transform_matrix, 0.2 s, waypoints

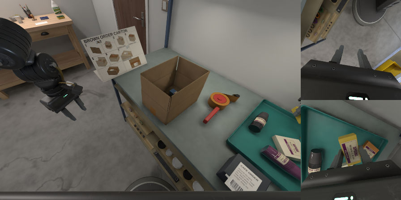R 441 -757 949, -6 -18 -98, -33 -93 19, 46. L 398 297 1033, -5 -9 -99, -91 42 1, 44. Base. Head 0 49. Camera 128 0 1426, 65 0 -76, 0 -100 0
right matrix: 0.944 -0.325 -0.060 0.441 -0.331 -0.926 -0.180 -0.757 0.003 0.190 -0.982 0.949; gripper: 0.046
left matrix: -0.415 -0.909 -0.050 0.398 -0.904 0.418 -0.093 0.297 0.105 0.006 -0.994 1.033; gripper: 0.044
base: 0.000 0.000 0.000
head: -0.001 0.861

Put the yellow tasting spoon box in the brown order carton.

right matrix: 0.944 -0.325 -0.062 0.441 -0.331 -0.926 -0.180 -0.757 0.001 0.190 -0.982 0.956; gripper: 0.035
left matrix: -0.415 -0.908 -0.050 0.398 -0.904 0.418 -0.091 0.297 0.104 0.007 -0.995 1.033
head: -0.006 0.849
